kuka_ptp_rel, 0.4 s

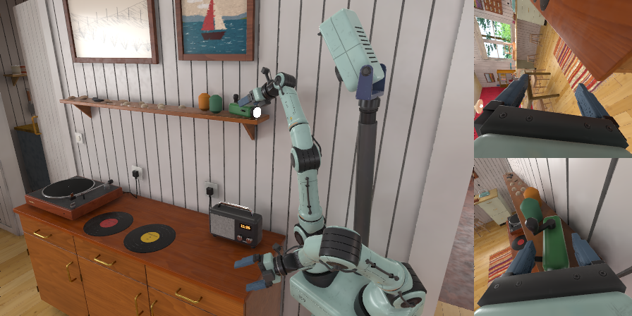R joints 103 -25 -18 55 -144 -74 -18, -44 -554 662, 5 -90 -43, -100 -6 0, 73. L joints -28 47 36 137 -149 69 -139, 232 -222 113, 66 -63 -41, -30 28 -91, 94. Torso joints 286. Camera 780 480 863, -56 -76 -32, -80 59 0

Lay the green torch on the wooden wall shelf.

R: PTP_REL {A1 0.61, A2 -8.57, A3 3.44, A4 4.07, A5 1.60, A6 -0.79, A7 -0.07}
R: GRIP(85.6)
L: PTP_REL {A1 -0.02, A2 0.04, A3 -0.01, A4 -0.08, A5 0.02, A6 -0.04, A7 -0.04}
